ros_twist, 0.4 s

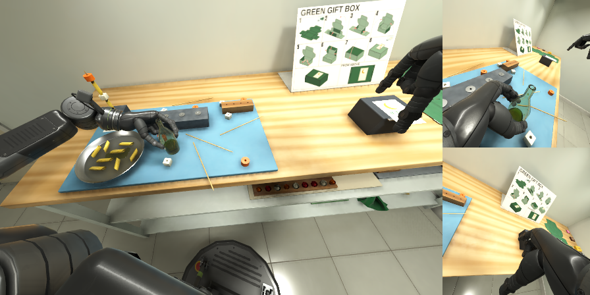R 469 -178 214, 0 0 -100, 100 0 0, 72, tips 15 -12 123, 15 105 124, 6 44 74, -10 40 68, -21 38 63. L 372 302 65, -22 -79 -57, -96 27 0, 41, tips 16 -17 125, 23 -72 125, 6 -73 125, -10 -43 56, -22 -42 51. Base. Head 20 43. Camera 150 29 396, 57 25 -79, 34 -94 -6

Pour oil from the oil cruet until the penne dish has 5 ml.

right_twist: {linear: {x: -0.007, y: 0.017, z: -0.006}, angular: {x: 0.14, y: 0.03, z: -0.06}}
right_gripper: {position: 0.072}
right_thumb: {thumb_x: 0.000, thumb_y: 0.000, thumb_z: 0.000}
right_index: {index_x: 0.000, index_y: 0.000, index_z: 0.000}
right_middle: {middle_x: 0.000, middle_y: 0.000, middle_z: 0.000}
right_ring: {ring_x: 0.000, ring_y: 0.000, ring_z: -0.004}
right_little: {little_x: -0.001, little_y: 0.000, little_z: -0.005}
left_twist: {linear: {x: 0.000, y: 0.000, z: 0.000}, angular: {x: 0.00, y: 0.00, z: 0.00}}
left_gripper: {position: 0.026}
left_thumb: {thumb_x: 0.000, thumb_y: 0.000, thumb_z: 0.000}
left_index: {index_x: 0.000, index_y: 0.000, index_z: 0.000}
left_middle: {middle_x: 0.000, middle_y: 0.000, middle_z: 0.000}
left_ring: {ring_x: 0.000, ring_y: 0.000, ring_z: 0.000}
left_little: {little_x: 0.000, little_y: 0.000, little_z: 0.000}
cmd_vel: {linear: {x: 0.000, y: 0.000}, angular: {z: 0.000}}
head: {pan: 0.00, tilt: 0.00}
